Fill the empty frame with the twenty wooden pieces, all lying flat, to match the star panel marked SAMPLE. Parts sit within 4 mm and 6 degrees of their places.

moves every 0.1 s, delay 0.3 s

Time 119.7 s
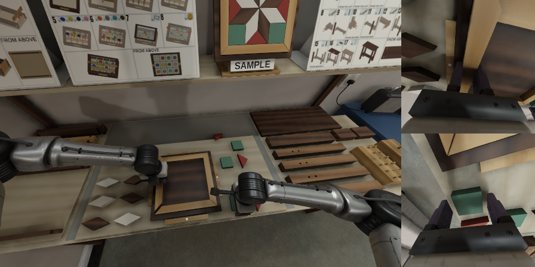C551 R532647279500600500494500600072e612598261 L452644300500600498599501513024e381561281 E505551

hold
hold
hold
hold
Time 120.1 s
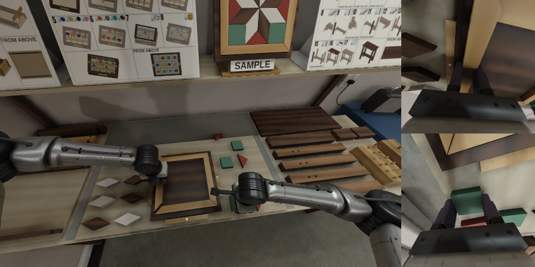C551 R532647279500600500494500600053e612598261 L452644300500600498599501513024e381561281 E505551

L500493501
L500486500
L500487499502500500500
L499495498502500500500
L499500498
hold
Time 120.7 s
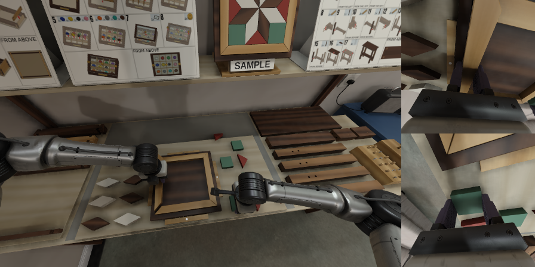C551 R533647279500600500494500600053e612598261 L452640301500600499599500513024e380559280 E505551

hold
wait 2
L501500498498500500500
L502501495495500500500
L503502494492500499500
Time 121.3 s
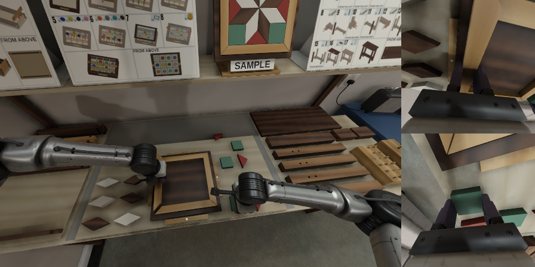C551 R533647279500600500494500600053e612598261 L451640300500600501599500513024e380559280 E505551

L502503495491500499500
L501504498494500499500
L500505500496500499500
L500506500496500499500
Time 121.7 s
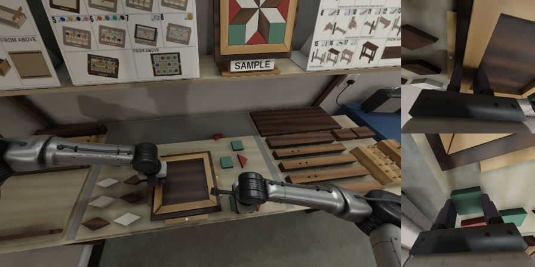C551 R533647279500600500494500600053e612598261 L452641298501600491599501513024e381560281 E505551

L500506500496501500500
L499504502
L499502503
L499502502501500500500
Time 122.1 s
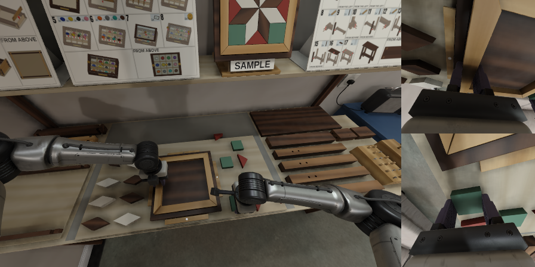C551 R532647279500600500494500600053e612598261 L452643298501599485599500512024e381562282 E505551

L499503501503500500500
L499504501504500500500
L500504500504500500500e500498500
L500503500503500500500
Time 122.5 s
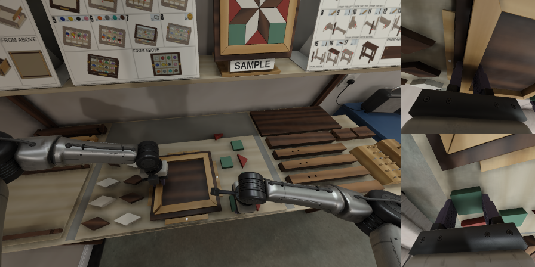C551 R532647279500600500494500600053e612598261 L452644298501599486599501512024e382563282 E505551

L500501500503500501500
L499501500
L499501500501500500510
L500501500501499500509
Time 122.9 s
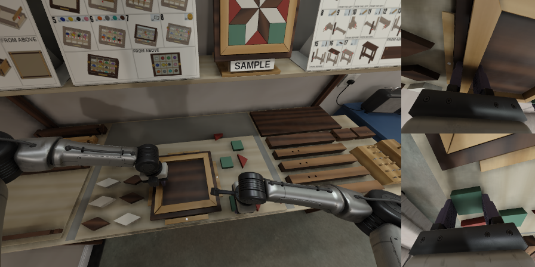C551 R533647279500600500494500600053e612598261 L452645298501600491599500512024e382562282 E505551

hold
hold
hold
hold
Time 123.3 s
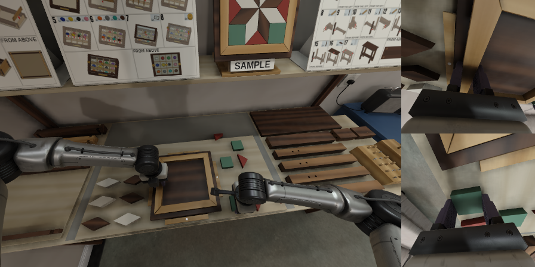C551 R532647279500600500494500600053e612598261 L452646298500600492599501513029e382562282 E505551

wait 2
R500496500 L499496500500501500500
R499490500 L498491501500503500523
R497480501 L495483504500509500500
R494472502500499499500 L489478508501516500500
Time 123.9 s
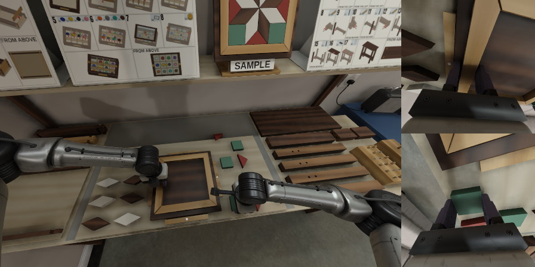C551 R533647279500600500494500600053e612598261 L452646298500600493599501513033e381562282 E505551

R485475504 L479481515502525500500
R474483506500498500500 L471488521502531500500e482491485
R461492508 L464495525502534499500
R453497510500498500500 L461498528502534499500
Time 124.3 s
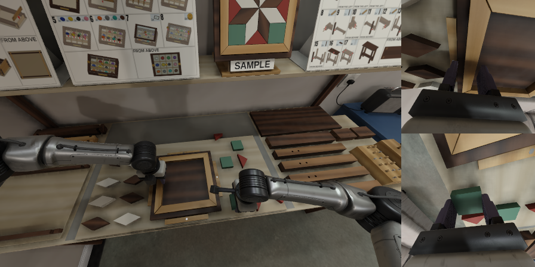C551 R531638279500600500493500600053e610594265 L448638301499600494600500496050e377558278 E505551

R449500511500498500500 L460500528502534499500
R450500511 L462500527502534499500
R458501509501498500500 L469501523502533499500e490502490
R468502507 L476502518502531499500e492501492
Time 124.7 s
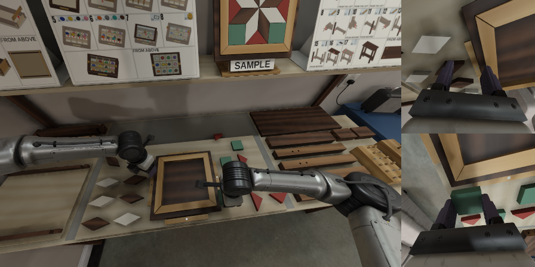C551 R514635283501600499490501600053e593594276 L434636311499600497587500450056e370559271 E505551

R481503505 L486503511502522499500e495501495
R490505503500499501500 L492505506501513499500
R497507501 L498507502
R500506499 L500506500
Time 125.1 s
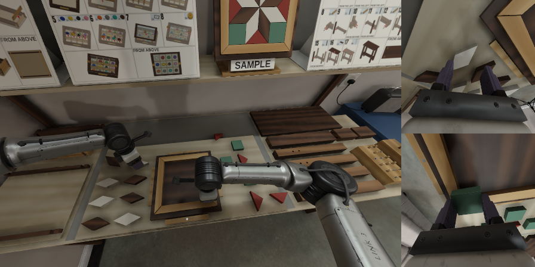C551 R498635287501600500488500599053e579595281 L421637320500600500556500417056e366560268 E505551

R500504499 L501504500
R500502500 L500503500
hold
L500500500
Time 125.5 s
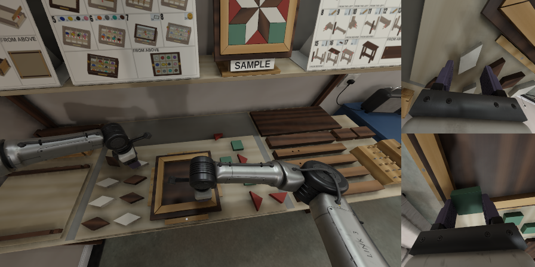C551 R497638287500600500487500599053e578597281 L420639321501600501550500414056e366561268 E505551

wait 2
R500500500 L500500500
R500502501 L500502500500501500500
R500504501 L500505500
R500504501 L500506500
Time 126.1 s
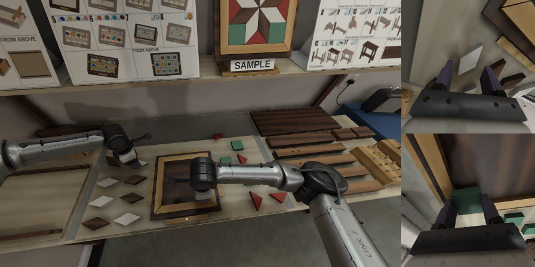C551 R497638287500600500487500599053e578597281 L420639321501600501550500414056e366561268 E505551

R500504500 L500506499
R499504500 L500506499
R499504500 L500506500
R500504500 L500506500
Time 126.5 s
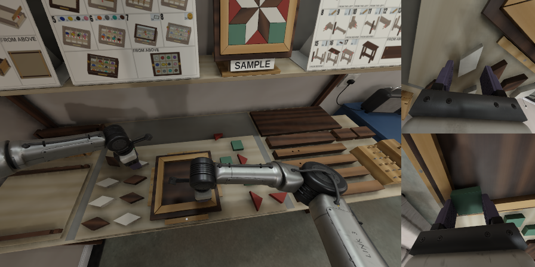C551 R497640287500600500487500599053e578597281 L420641321501600501550500413056e366562269 E505551

R500504500 L500506500
R500504500 L500506500
R500504500 L500506500
R500504500 L500506500
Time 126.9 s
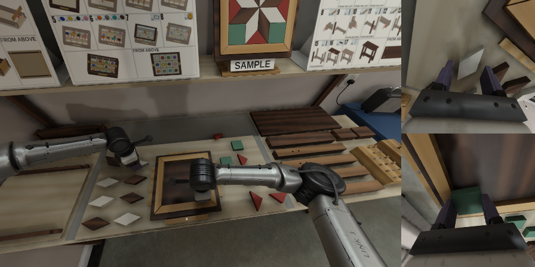C551 R497641287500600500487500599053e578598281 L420644321501600501550500413056e367563269 E505551

R500504500 L500505500
L500503500
R500501500
hold
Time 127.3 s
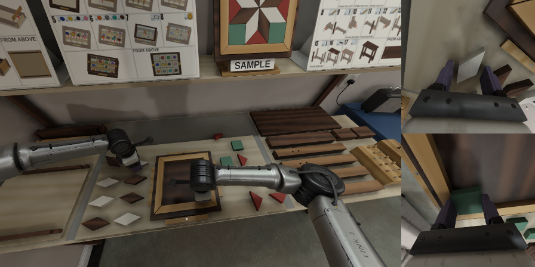C551 R497643287500600500487500599053e578599280 L420646321501600501550500413056e367564269 E505551

R500500500500500500510 L500500500500500500472
R500500500500500500509
hold
hold
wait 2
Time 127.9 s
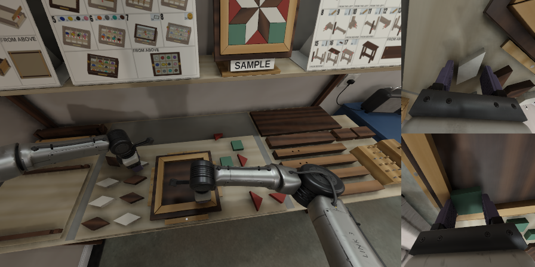C551 R497643287500600500487500599058e578600280 L420647321501600501550500413054e367564270 E505551

hold
hold
hold
hold
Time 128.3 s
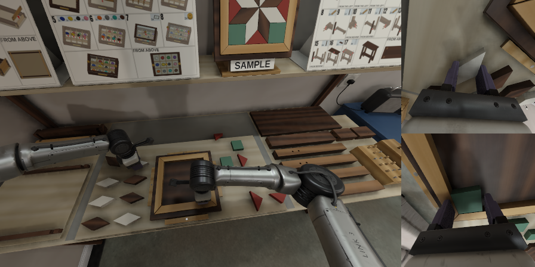C551 R497643287500600500487500599062e578600280 L420647321501600501550500413037e367564270 E505551

R501497500 L500496500
R502494500500500500494 L500490500
R509487500 L502479500500501500500
R518483499 L505472498500502500500e499486497
R534485499500501500500 L513474496500505500500
R548491498 L521483493500507500500
R560496497e556490475 L531493489499508500500
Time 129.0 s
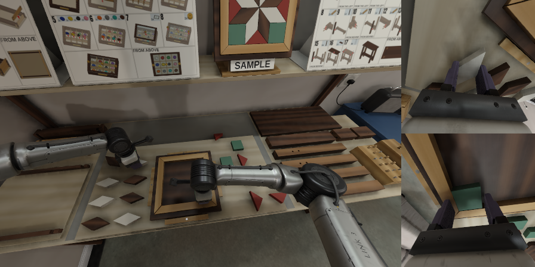C551 R499640287500600500487500599062e582597280 L421641320501600501549500413037e366561268 E505551

R566499496499501499500e559489468 L537498487499508500500
R568500497e560489461 L540500486500509500500
R568500497500501500500 L541500486500509500500
R567501497500501500500 L541500486500509500500
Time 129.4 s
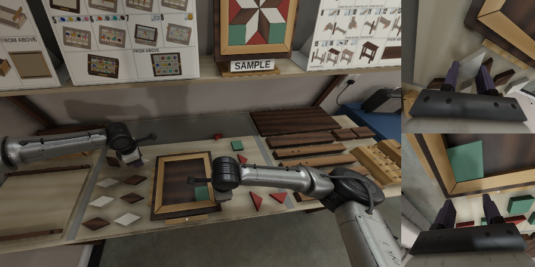C551 R519636286500600500488500599056e603593270 L430635317501600500540500408037e371558272 E505551

R567501496500501500500 L542500486500509500500e527496520
R566500497500501500500 L541500486500509500500e530496520
R563500497500501500500 L539500487500508500500e529497518
R554500498500501499500 L533501489500508500500e525499515
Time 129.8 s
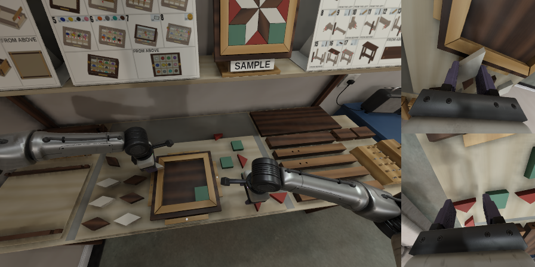C551 R548637285500600500490500599056e625589250 L447635311500600501528500404037e380557280 E505551

R542501498500501499500 L525501491500507500500
R525503499 L515503495500506500500
R512506500500501500500 L507505497
R504507500 L502506499
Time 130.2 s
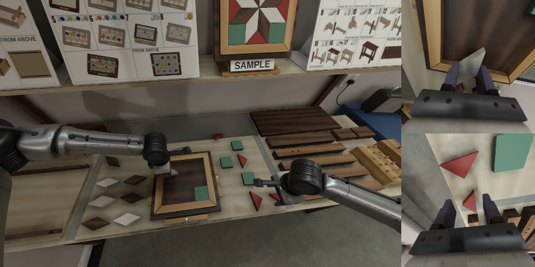C551 R572636284500600500491500600056e637584232 L462635306500600501516501401037e391556287 E505551

R501506500 L500506500
R500504500 L500504500
L500502500
R499501500 L500501500
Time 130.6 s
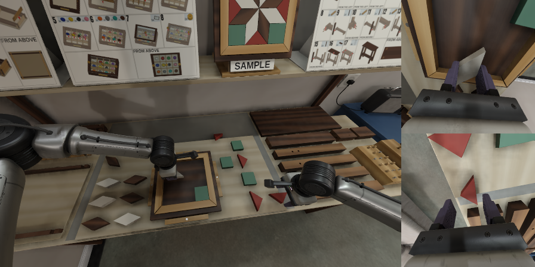C551 R577639284500600500492500600056e638584230 L466637305500600501513500401037e393558288 E505551

hold
hold
hold
R500501500 L500501500
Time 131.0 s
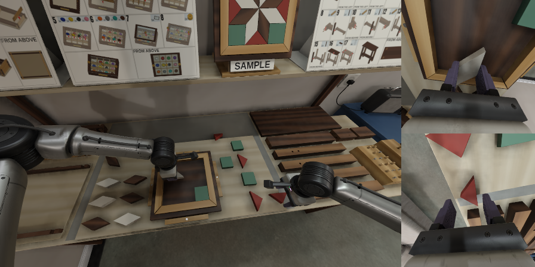C551 R577640284500600500492500600056e638584230 L466638305500600501513501401037e393558288 E505551

R500504500 L500503500499501500500
R500506500 L500505500
R500506500 L500505500
R500506500 L500505500
R500506500 L500505500
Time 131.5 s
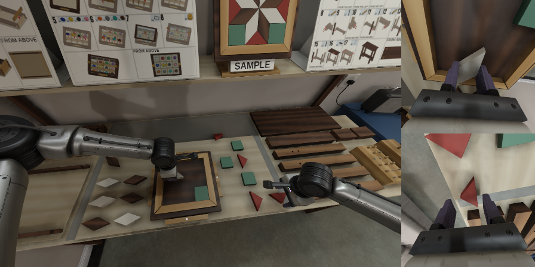C551 R577641284500600500492500600056e638585230 L466639305500600500512500401037e393559288 E505551

R500506500 L500505500
R500505500 L500505500
R500505500 L500505501
R500506500 L500505501
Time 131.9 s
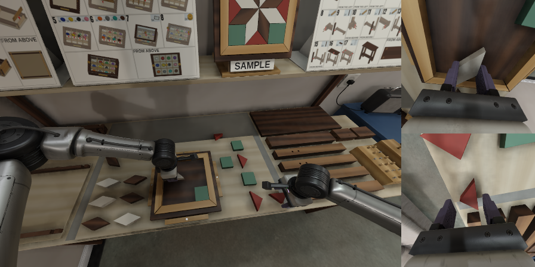C551 R577644284500600500492500600056e637586230 L466642305500600500512500401037e394560289 E505551

R500506500 L500505500
R500506500 L500505499
R500505500 L500504499
L500502500
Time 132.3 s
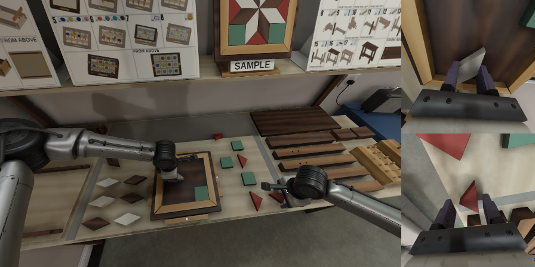C551 R577646284500600500492500600056e637587230 L466644305500600500512500401037e394562289 E505551

R500500500
R500499500500500500472 L500500500500500500510
L500500500500500500509
hold
hold
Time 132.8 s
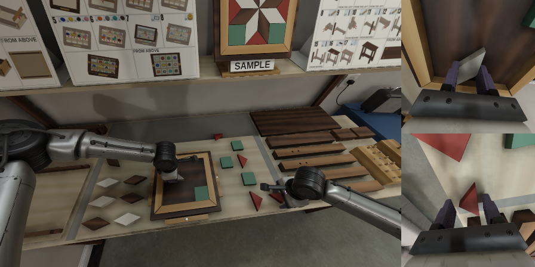C551 R577647284500600500492500600056e637587230 L466645305500600500512500401037e394562289 E505551

hold
hold
hold
hold
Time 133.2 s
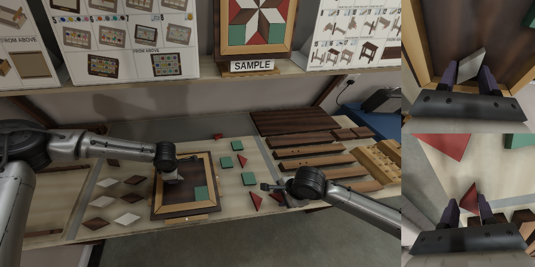C551 R577647284500600500492500600038e637587230 L466645305500600500512500401046e394562289 E505551

R500496500 L500497500
R500490500 L499492500500500500510
R498480501500503500500 L496485500500501500500
R493473502500506500500 L492480499500503500500e490486493
R481475505500514500500 L485483499500504500500e484488490
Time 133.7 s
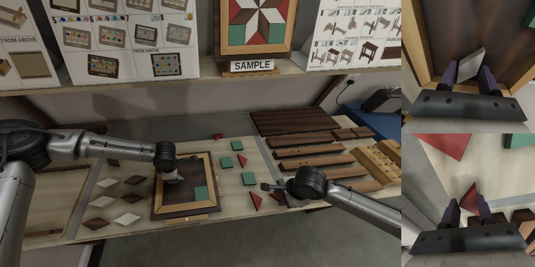C551 R577645284500600500492500600037e637587230 L465643305500600500512500401046e394562289 E505551

R469483508500522500500 L478489499500505500500e481492488
R455492512500527500500 L472495499500505500500
R445498514500528500500e471508548 L469498498500505500500
R440500515500529500500 L469500498500505500500
